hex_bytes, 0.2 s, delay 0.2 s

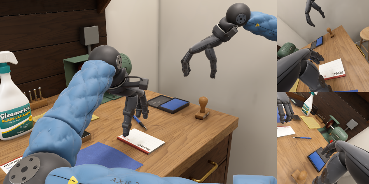R 205 269 876, 0 100 0, -92 0 40, 73, tips 16 2 124, 28 91 124, 6 91 125, -17 92 121. L -17 334 645, 0 100 1, -39 1 -92, 90, tips 17 7 124, 28 -100 125, 6 -100 125, -17 -100 121. Camera 424, -1 36 93, 100 2 0

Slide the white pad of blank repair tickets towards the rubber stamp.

8007FF8008008008003D18008008008008008008008008008008008008527498897FA80E987117800800800800800800800800800800800800
